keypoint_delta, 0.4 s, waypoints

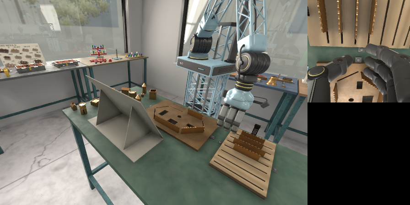R 363 379 519, -5 100 -5, -68 -7 -73, 26, tips 0 -26 176, 30 23 178, 0 23 179, -30 23 178. Base. Camera 483, 1 47 88, 100 -3 0

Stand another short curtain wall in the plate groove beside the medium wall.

R544507412496499496502500502t500500500i500500501m500501500r500500500 B500500500
